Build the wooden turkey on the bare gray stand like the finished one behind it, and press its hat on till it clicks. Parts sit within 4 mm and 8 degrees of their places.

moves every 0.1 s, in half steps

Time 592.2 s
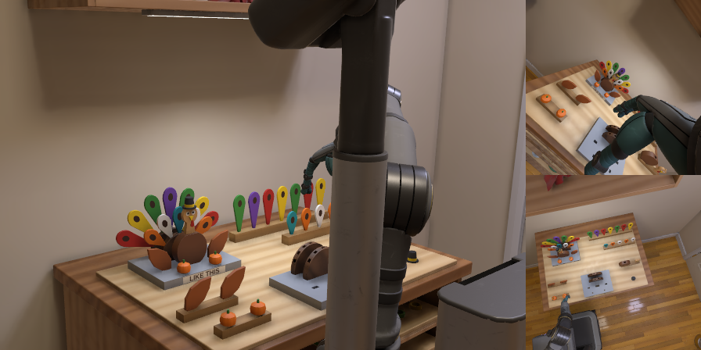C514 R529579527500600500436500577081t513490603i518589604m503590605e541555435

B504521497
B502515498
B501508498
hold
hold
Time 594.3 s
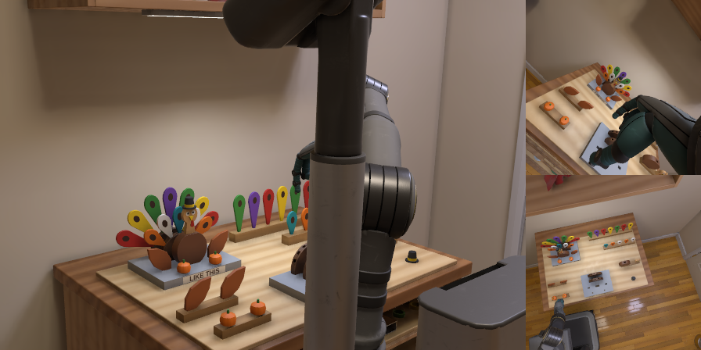C514 R522577524500600500436500577040t513503605i513574605m505537563e535555432

R434530488t500502500i500498500
R415562485502498501500t500507500i500493500m500500499
R404590481t500505500i500496500
R401608482t500506500i500495500
R406618482501498503500t500499500i500499500
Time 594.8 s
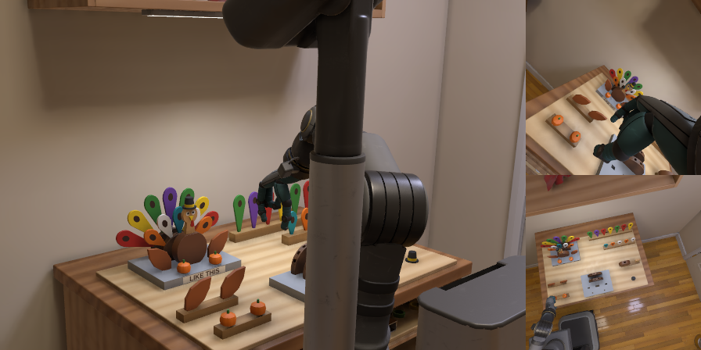C514 R505590521500600501436499577029t513511605i513567605m505537562e537556426

R410626482t500501500
R416630483503498504500
R422634484t500501500
R439628488502498501500
R453620491502498501500
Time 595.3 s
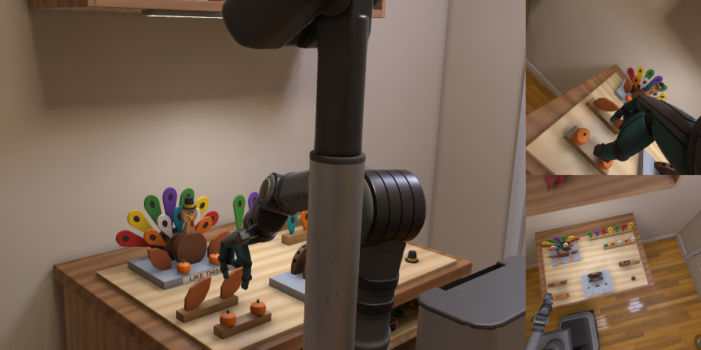C514 R487620517498600502435497576028t513511605i513567605m505537562e536555427

R473602495
R488584498
R496566500
R499552502
R499534502
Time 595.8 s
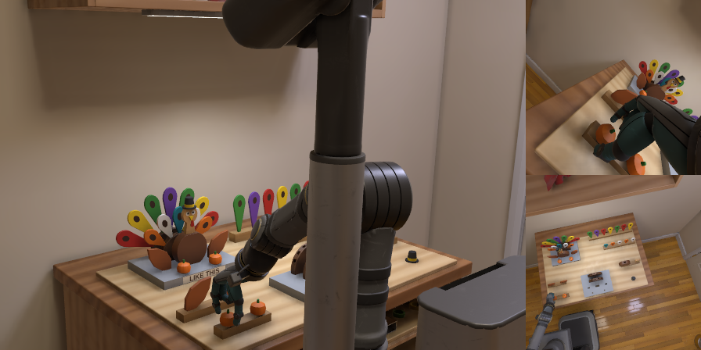C514 R484636516498600503434497575028t513511605i513567605m505537562e533554434

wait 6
R501498503
hold
hold
hold
R499500502t500504500i500496500
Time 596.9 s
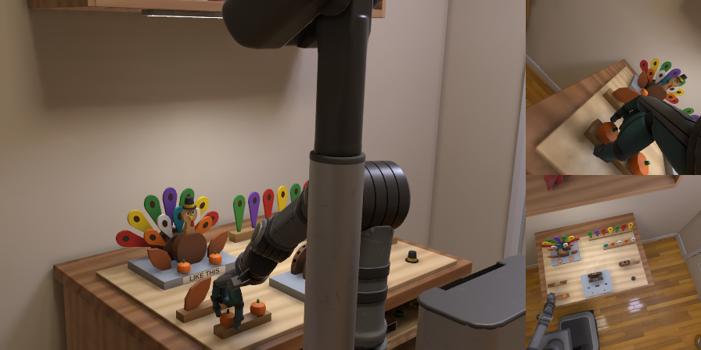C514 R484638517498600503434497575028t513511605i513567605m505537562e533554435

Rt500505500i500495500
Rt500505500i500495500
Rt500505500i500495500
Rt500504500i500495500
Rt500504500i500495500
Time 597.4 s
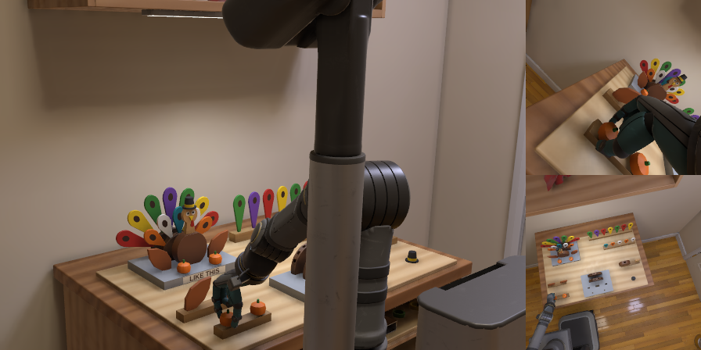C514 R484638517498600503434497575018t513517605i513560606m505537562e533554435

Rt500501500i500499500
Rt500505499i500495499
Rt501510498i501491498m500500497
Rt500513497i501488497
Ri501488497
Rt500513497i501486497m500500497
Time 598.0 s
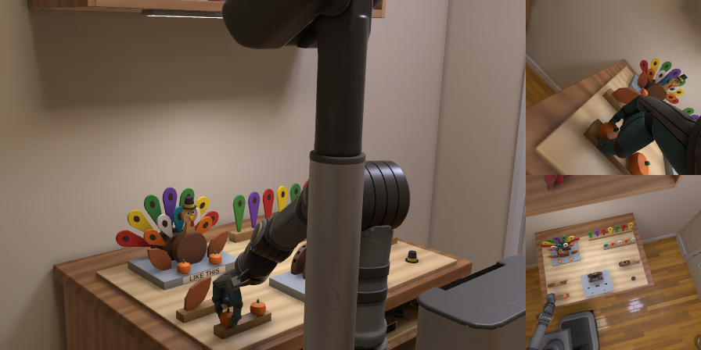C514 R484638517498600503434497575016t513519604i513559605m505537559e533554435

Rt501513497
Ri502486496m500500497
Rt501514497
Rm500500498
R501494503m500500498
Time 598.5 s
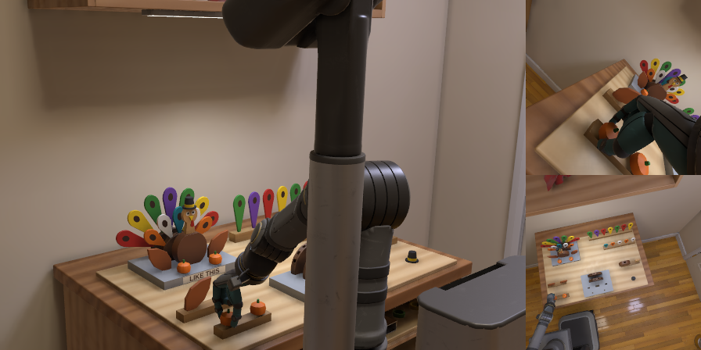C514 R484638517498600503434497575016t513519605i513558605m505537555e533554435

R501482503
R502464505
R503448515m500501498
R513438536
R527436569
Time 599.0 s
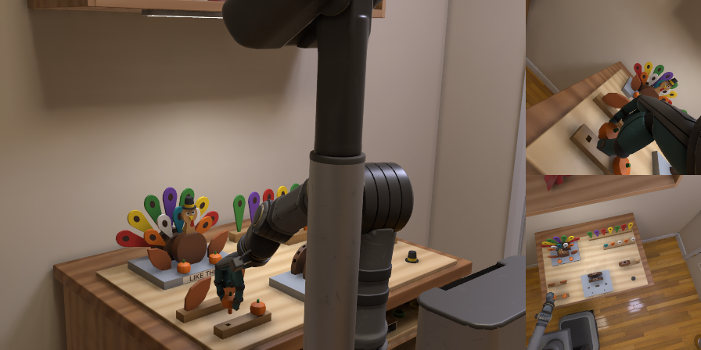C514 R485629520498600503434497575016t513519605i513558605m505538552e533554433

R542442597
R558452617
R574464620
R592476616
R606488603
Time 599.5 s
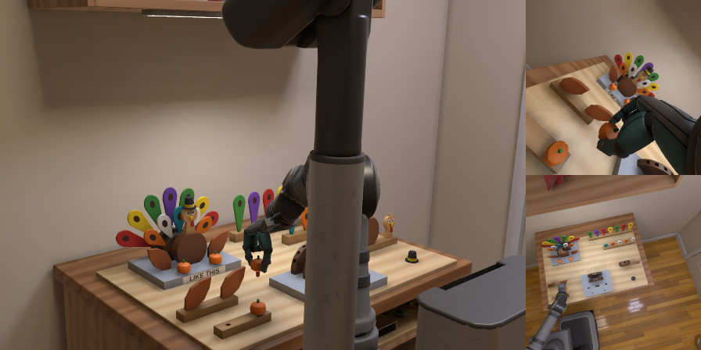C514 R498620541498600502434497575016t513519605i513558605m505538552e526555447

R622498587
R634508568
R641518549
R639530532
R626542519
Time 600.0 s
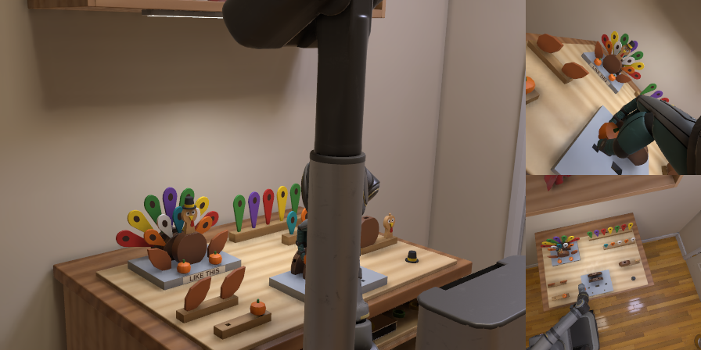C514 R529623556498600502434497575016t513519605i513558605m505538552e526559463

R601550510
R563550504
R533540502
R512524499
hold
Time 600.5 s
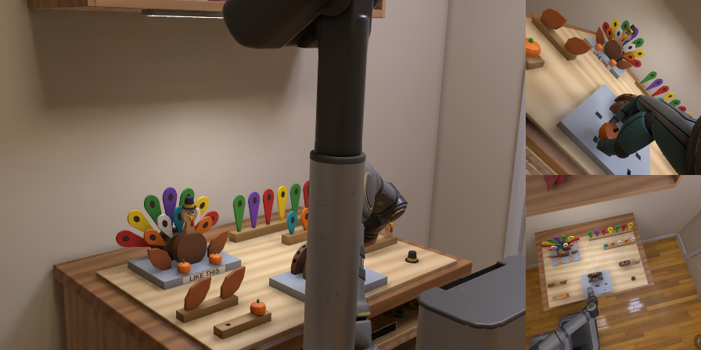C514 R540631557498600503434497575016t513519605i513558605m505538552e529563470

hold
hold
R500504500501502498500
R500508500500502496500
R498510499
R498512499
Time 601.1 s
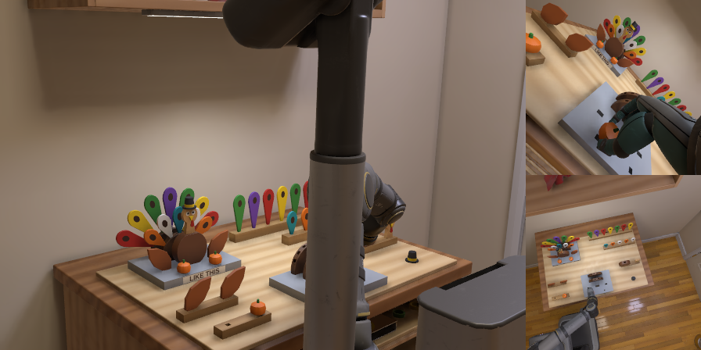C514 R540633557500600503435498576016t513519605i513558605m505538552e529563470

R498510499
R500510500
hold
hold
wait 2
R499502502
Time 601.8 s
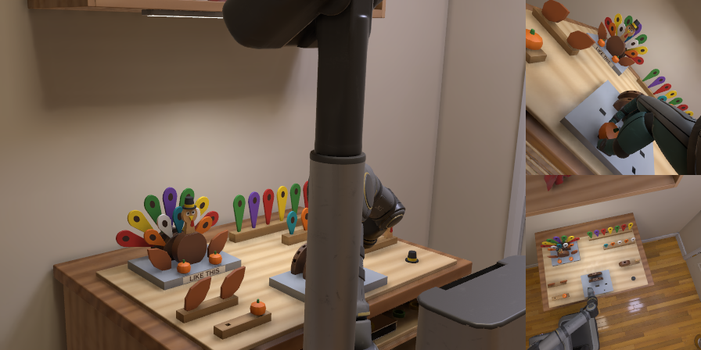C514 R540635556500600503435498576016t513519605i513558605m505538552e529563470

R499506502
R499510502
R500510500
R500510500t502514497
R500510500
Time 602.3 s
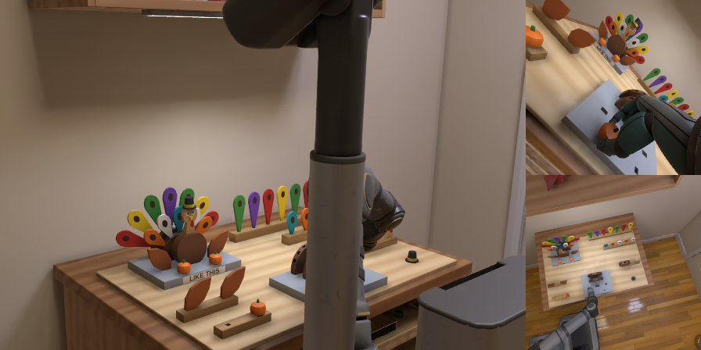C514 R540636557500600503435498576016t513519605i513558605m505538552e529563471

R500510500
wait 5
Rt501507499i501493499
Rt500501500i500499500
Rt500499500i500501500
Rt500498500i500501500
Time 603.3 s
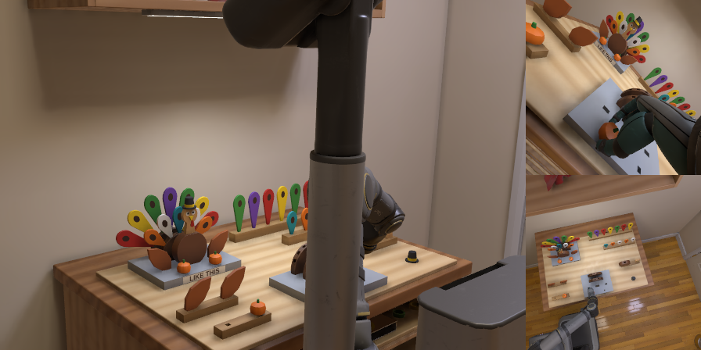C514 R540637556500600503435498576018t513518605i513559605m505538552e529563471

Rt500498500i500502500
Rt500497500i500503500
Rt500494500i500507500m500499504
Rm500498506
Rm500499507
Ri500502500m500500505
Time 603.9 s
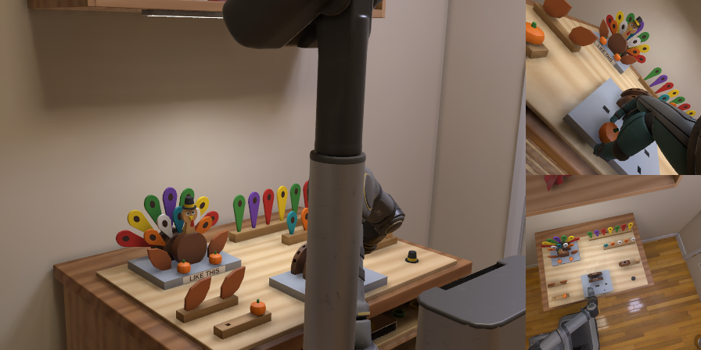C514 R540638556500600503435498576027t513511605i513566605m505536558e529563471

Rm500501504
hold
hold
Rm500500501
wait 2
R500490500
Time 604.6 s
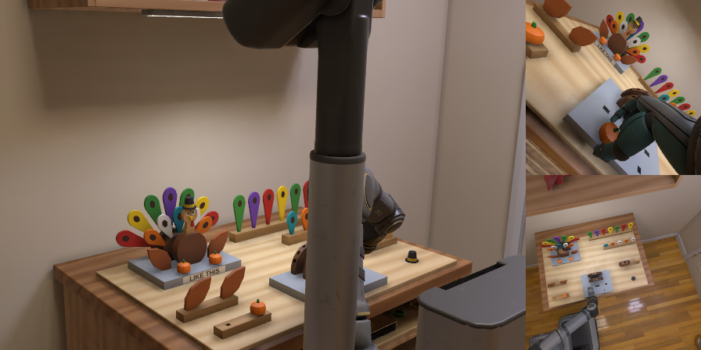C514 R540637556500600503435498576029t513511605i513567605m505537562e529563471

R498472499
R493450496
R483430489
R459420474
R428420453
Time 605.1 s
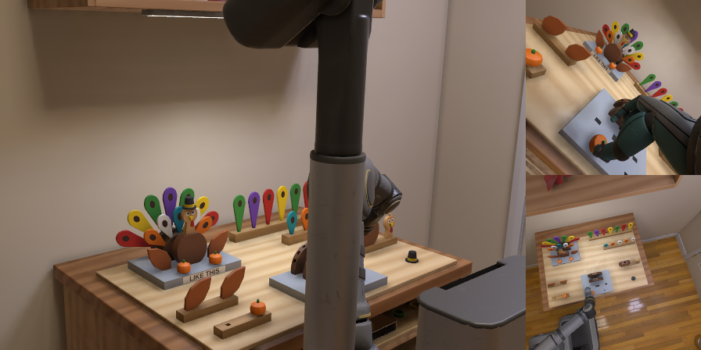C514 R536625554500600503435498576029t513511605i513567605m505537562e528560466

R398434433499500502500
R376454419
R367482414
R365506413499498502500
R378532422
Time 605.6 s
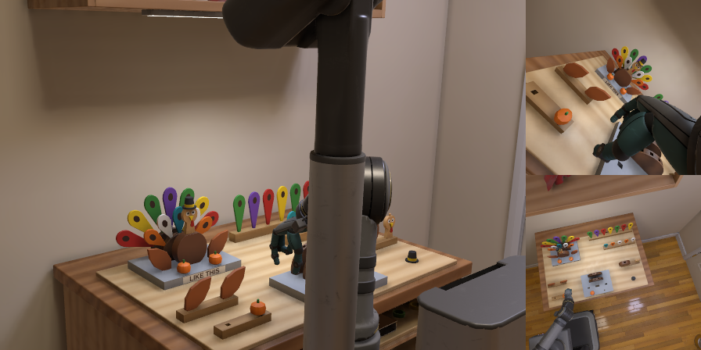C514 R509619536499600503435497576029t513511605i513567605m505537562e530554443

R402556437
R434570458499500502500
R465574477
R487568491
R498560499
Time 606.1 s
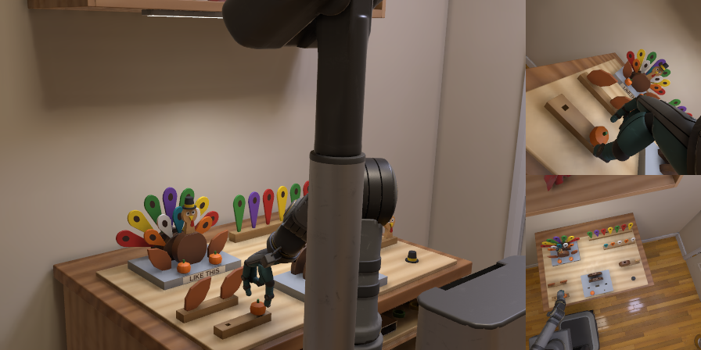C514 R498633529498600503435497576029t513511605i513567605m505537562e530554440

R501544503
R501526503
hold
hold
hold
Rt500503500i500497500
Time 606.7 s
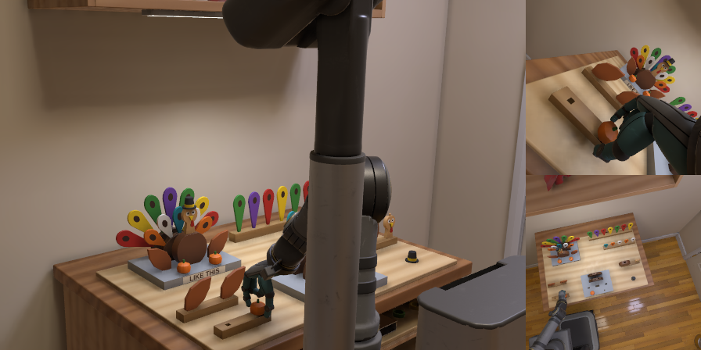C514 R498638529498600503435497576029t513511605i513567605m505537562e529554442

Rt500505500i500495500
Ri500495500
Rt500505500i500495500
Rt500505500i500495500
Rt499505500i499495500
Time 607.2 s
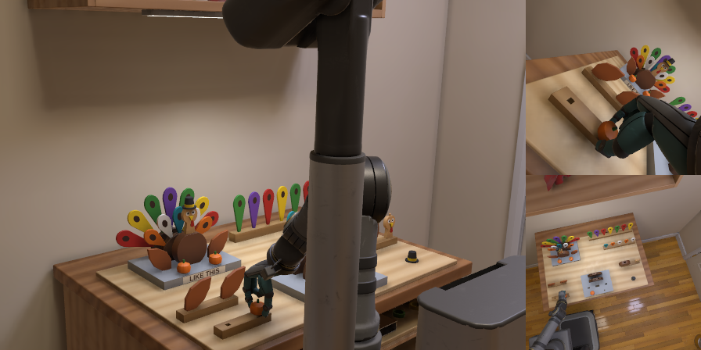C514 R498638529498600503435497576019t513517605i513560606m505537562e529554442

Rt499505500i499494500
Rt500504499i501496499
Rt501509498i502491498m500500498
Rt501514496i502486496m500500497
hold
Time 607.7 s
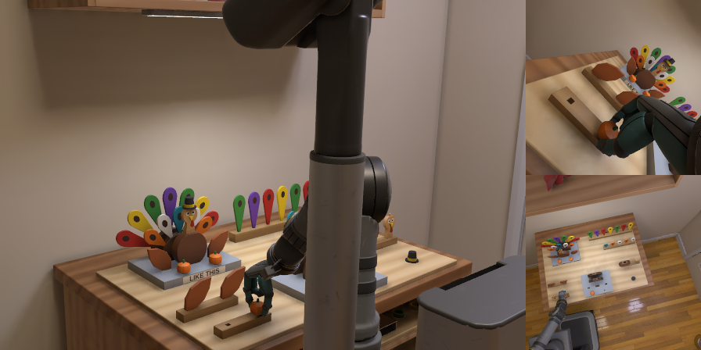C514 R498638529498600503435497576016t513519604i513558605m505537560e529554442

Rt501514497i501485496m500500497
hold
Rm500500497
hold
hold
R499484502m500500498
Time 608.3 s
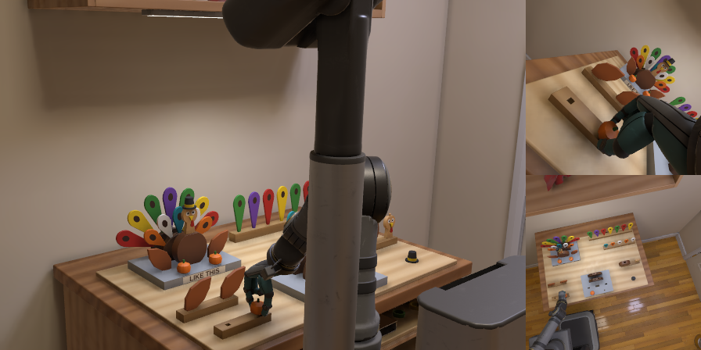C514 R498638529498600502435497576016t513519605i512558605m505537556e529554442

R501468503
R506448510
R516438522m500500498
R537436546
R559438572
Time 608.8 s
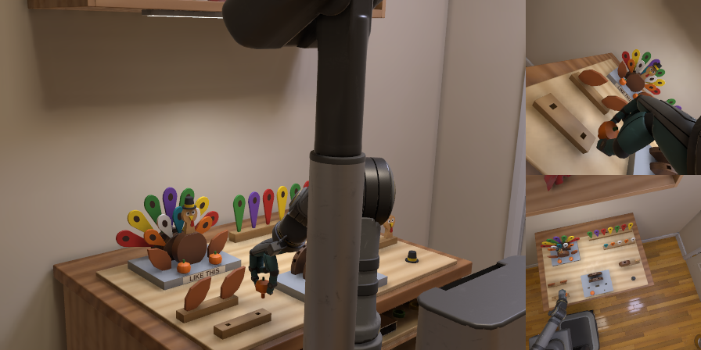C514 R501628532498600503435497576016t513519605i512558605m505537554e530554441

R580450592
R594462601
R604474602
R613484598
R622494591
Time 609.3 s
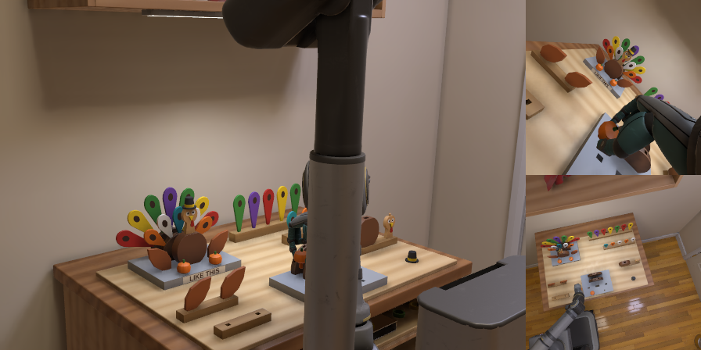C514 R523619555498600502435497576016t513519605i512558605m505537553e526558459

R625504584
R630516575502500501500
R630526566
R619540553
R600550541
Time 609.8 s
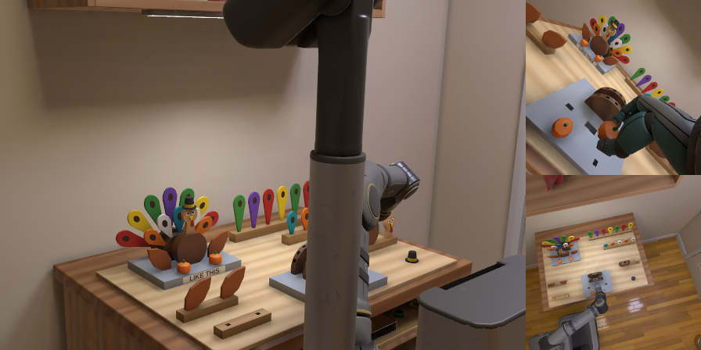C514 R550624569497600502435497576016t513519605i512558605m505537553e533570480

R567552526
R538544513
R515528506
hold
hold
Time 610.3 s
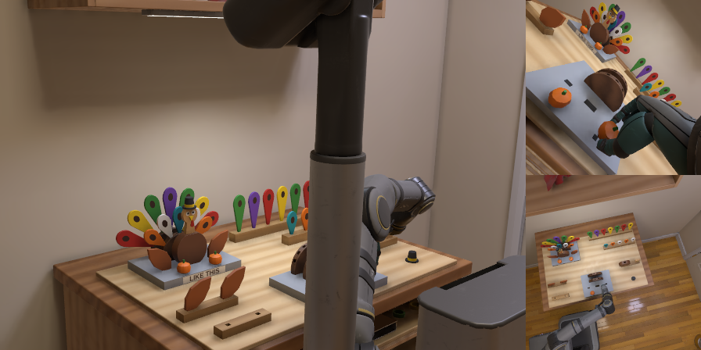C514 R558632572498600503435496576016t513519605i512558605m505537553e539577486

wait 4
R498500499
hold
hold
hold
R498504499498504499500
R498508499499506497500
R498512499
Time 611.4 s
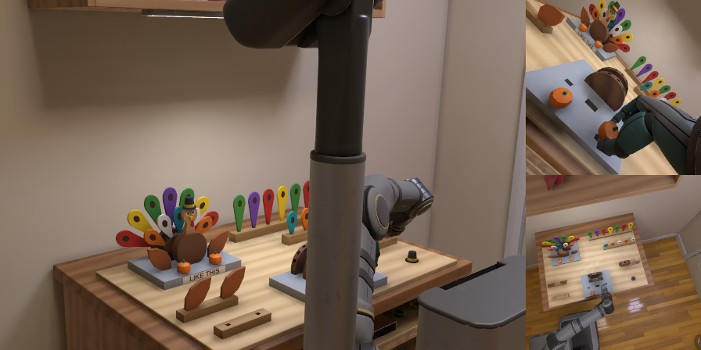C514 R557633572498600502436497577016t513519605i512558605m505537553e538576486

R498512499
R500510500500502500500
R499510502
hold
hold
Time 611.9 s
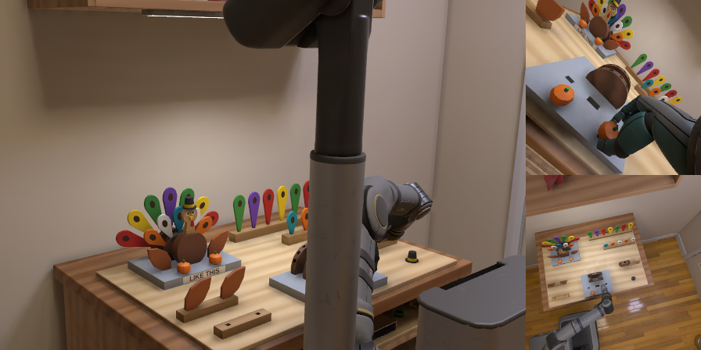C514 R557635572499600502437497578016t513519605i512558605m505537553e538576486

R498500499
hold
hold
hold
R500502500
R500506500
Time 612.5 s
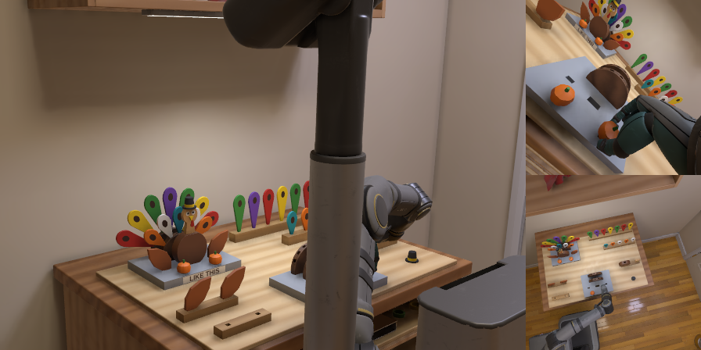C514 R557635572499600502437497578016t513519605i512558605m505537553e538576485

R500510500
R500512500
R500510500
R500510500
hold
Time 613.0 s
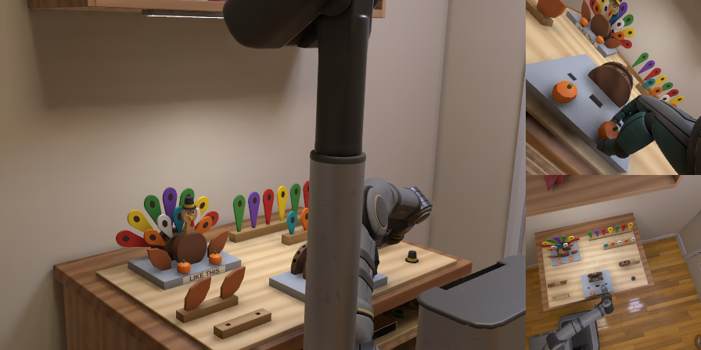C514 R557637571499600502437497578016t513519605i512558605m505537553e538577486

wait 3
Rt500507499i501493499
Rt500499500i500499500
Ri500501500
Rt500499500i500501500
Rt500498500i500502500
Rt500497500i500503500
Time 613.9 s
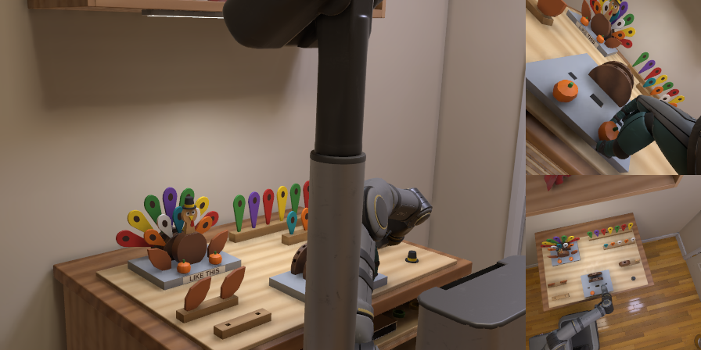C514 R557638571499600502437497578020t512516605i512561606m505537553e538577486

Rt500493500i500508500m500500503
Rt500495500m500500505
Rm500500507
Ri501501500
Rm500500504
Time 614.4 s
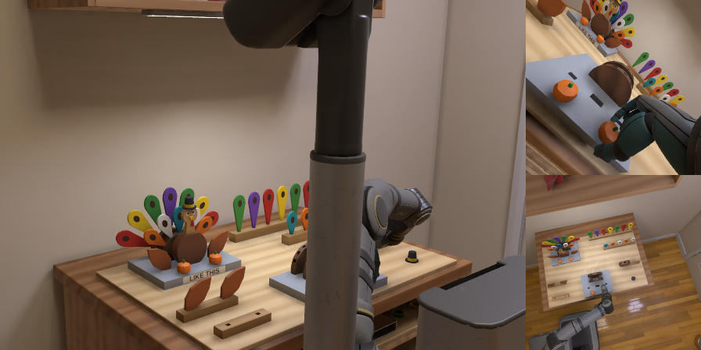C514 R557638571499600502437497578029t512511605i513568606m505537561e538577486

hold
hold
Rm500500501
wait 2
R497490501
R498472499
R500456500
R500450500
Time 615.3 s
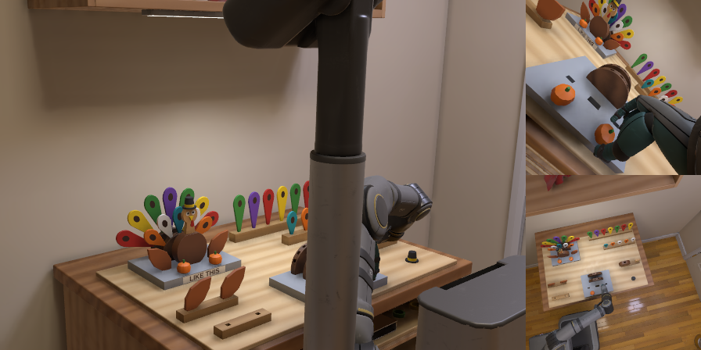C514 R557634571499600502437497578029t512511605i513567606m505537562e538576485

R499458502
hold
hold
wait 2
Ri500501500
Rt500495501i501507501m499501510
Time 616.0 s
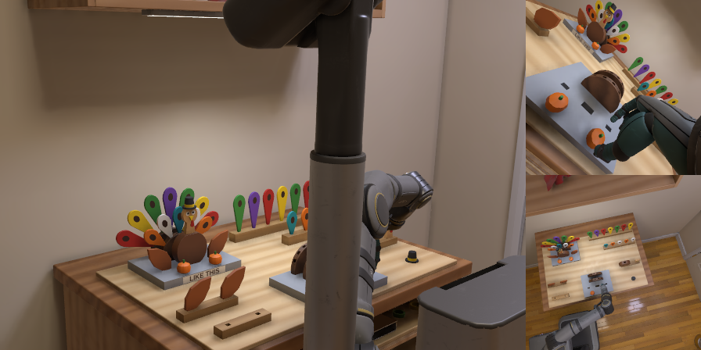C514 R557629572499600502437497578029t512511605i513568606m505537562e538575485

Rt500488501i503514501m499508527
Rt500482499i504517499m498532539
Rt500484498i503513498m499550531
Ri502507498m499544515
Rm500522502
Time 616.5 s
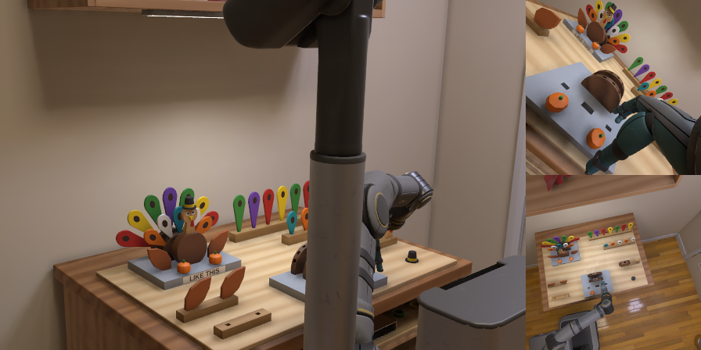C514 R557629572499600502437497578080t512491604i517587605m503580606e538575485

Rm500509499
hold
hold
hold
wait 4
R493484496t500505501i500497501m500498500
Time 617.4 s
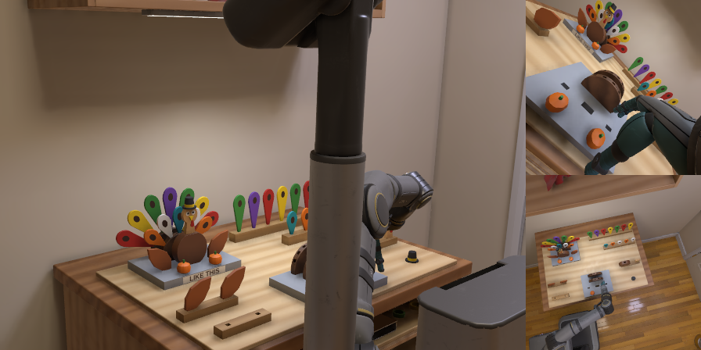C514 R557629572499600502437497578081t512490603i517589604m503589605e538575485

R481466492497498501500t500512501i500491501m500492500
R451448481494498503500t500516501i500487501m500487500
R420440472490496506500t500513500i500489500m500487500
R388442459486494509500t500512500i500490499m500488500
R369450452485494510500t500513500i500490500m500488500
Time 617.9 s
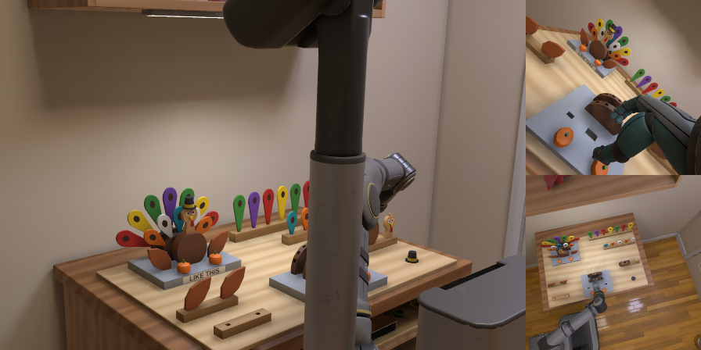C514 R543618566495600496435500576050t512509604i517571605m504572605e533570480

R359462446483492511500t500513500i501488500m500488500
R355470444483492511500t500505500i501488500m500488500
R354478443481492510500t500503500i500495500m500495500
R354484443483492511500t500503500i500496500m500495500
R352492442483492511500t500499500i500499500m499500500
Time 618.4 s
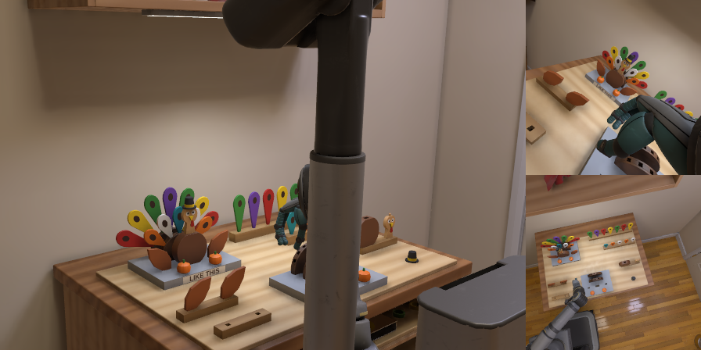C514 R514613555489598485432503573029t512518605i518560605m504560605e525562468

R352498442483492511500t501505499i500495499m500498500
R352504442481494510500t500502500i500499500
R355510444481494510500t501505499i500497499
R358522443483494511500t501511498i500493499m500496499
R368534446485494512500t500499500i500501500m500499500
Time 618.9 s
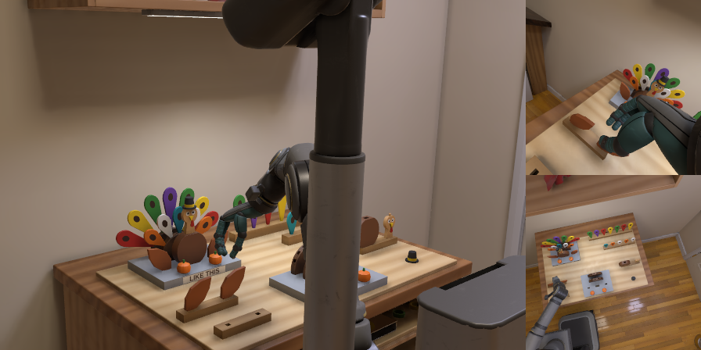C514 R480615541481594470427507568016t513526603i518553604m503557605e520560462

R393548455488494510500m500501500
R425558467492496507500
R455564479
R477564488
R489556492e486506506
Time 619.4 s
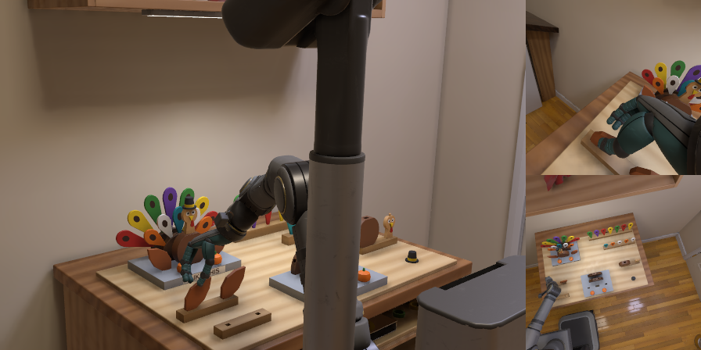C514 R466627534479591466425508566025t513521604i518558605m503558605e516560463

R494546495
R497530496
hold
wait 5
R501500503
hold
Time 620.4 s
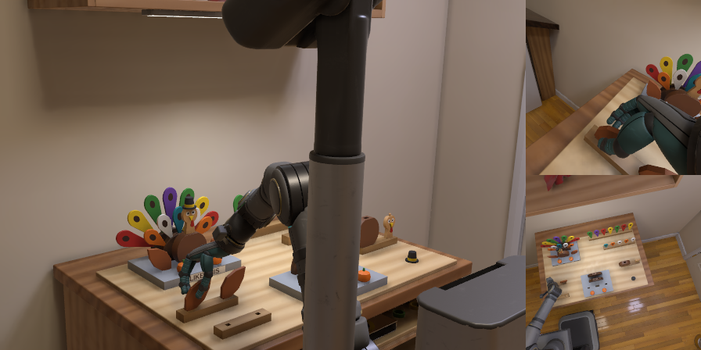C514 R466632534478591466426507566025t513521604i518558605m503558605e515561464

hold
hold
Rt500506500i500495500m500494500
Rt500511500i500491498m500490497
Rt500511499i500490497m500490496
Rt501512498i500490497m500490496
